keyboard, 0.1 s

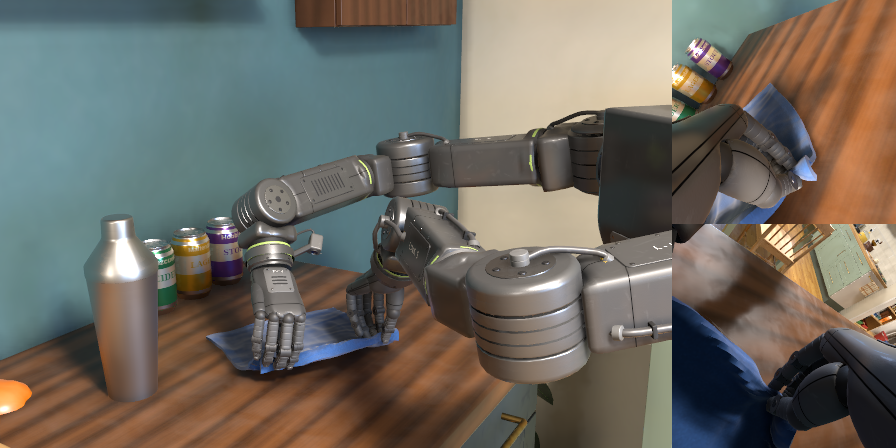R -76 409 883, -12 99 -5, 37 0 -93, 0, tips 12 33 104, 19 46 105, 3 46 105, -10 41 102, -24 43 92. L 57 409 960, 0 100 0, 47 0 -88, 0, tips 13 -33 104, 16 -46 106, 4 -45 105, -11 -39 103, -23 -41 92. Camera 444, 0 25 97, 100 2 0

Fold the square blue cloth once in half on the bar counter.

R> f1 x1 L> x1
